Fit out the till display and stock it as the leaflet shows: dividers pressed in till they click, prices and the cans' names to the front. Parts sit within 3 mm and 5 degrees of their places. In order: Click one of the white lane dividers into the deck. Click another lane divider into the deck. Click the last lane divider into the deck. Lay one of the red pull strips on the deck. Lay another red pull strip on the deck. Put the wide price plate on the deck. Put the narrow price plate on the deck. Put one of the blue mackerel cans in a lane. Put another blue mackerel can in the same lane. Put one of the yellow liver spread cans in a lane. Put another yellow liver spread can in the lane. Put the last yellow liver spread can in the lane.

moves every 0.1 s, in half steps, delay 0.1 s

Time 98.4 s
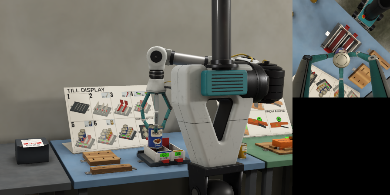C507 R511585657500600500414500448052t500468699i529516699m472516699e599523654

R499512498
R499510498
R499510496
R499510496
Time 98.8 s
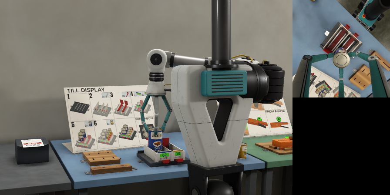C507 R511587657500600500415500448052t500468699i529516699m472516699e599524654

R499512496
R499512496
R499512496
R499510498
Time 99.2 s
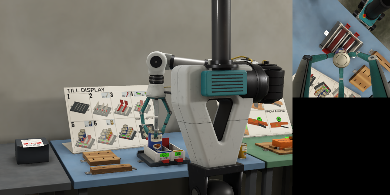C507 R511590657500600500414500448052t500468699i529516699m472516699e599525654

R499506498
R499504498
hold
hold
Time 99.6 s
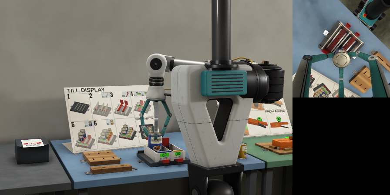C507 R511592657500600500414500448052t500468699i529516699m472516699e599526654

hold
Rt500516497i479486494m521487494
Rt500506499i492495498m508495498
Rt500499500i501500500m499500500
R501490496t500499500i501501500m499501500
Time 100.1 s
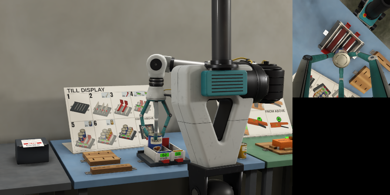C507 R511592657500600500414500448052t500468699i529516699m472516699e599527654

R501472496t500499500i501501500m498501500
R503452501t500498500i502501500
R518442527t500495500i504502500m496502500
R538446559500502500500t500490500i508505500m491505500
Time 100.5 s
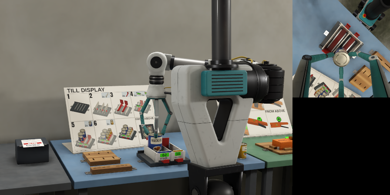C507 R511589657500600500415500448057t500466699i531517699m469518699e599525654

R559464587500506500500m492505500
R571482604500508500500m495503500
R578496610499508498500
R579504614499508498500
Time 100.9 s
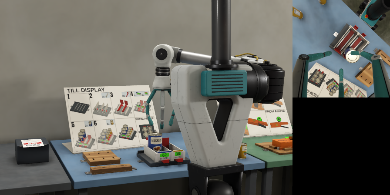C507 R519582669500600500413500450075t500456699i538522699m462522699e606522653

R579506614500508500500
R580506616502510499500
R579504614502510499500
R577504615502510499500
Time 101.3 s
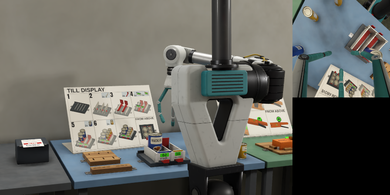C507 R532583688500600499411500454076t500456699i539522699m461522699e612523652

R577506615502510499500
R577506615502510499500
R579506614502510499500t500499500
R579504614504510499500
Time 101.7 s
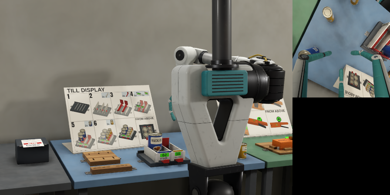C507 R545585708500600499409500459076t500456699i539522699m461522699e613523652

R578504612504508499500
R574506605504506501500
R563510594503506501500
R553514579
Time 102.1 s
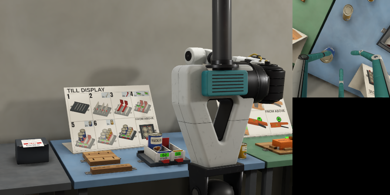C507 R557586727500600499407499464076t500455699i539522699m461522699e607522653

R535520551
R518526526503502497500
R507520508
hold
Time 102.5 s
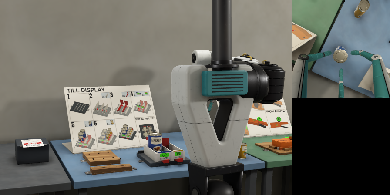C507 R564589738499600499406499466076t500455699i539522699m461522699e597522654

R501502496502500499500
hold
hold
hold
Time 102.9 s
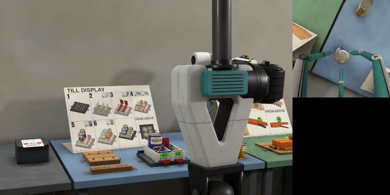C507 R565591738500600500406500466076t500455699i539522699m461522699e597523654

R500508494t500505500i496498500m504497500
R499518490
R499526490t500505500i496498500m504498500
R497526492t500505500i496498500m504498500
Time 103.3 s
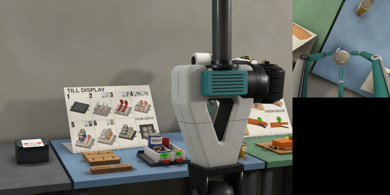C507 R565593738500600500406500466070t500459699i536521699m464520699e598524654

R498518494t500505500i496497500m504498500
R498510494t500505500i496497500m504498500
Rt500504500i496497500m504498500
Rt500504500i496498500m504498500
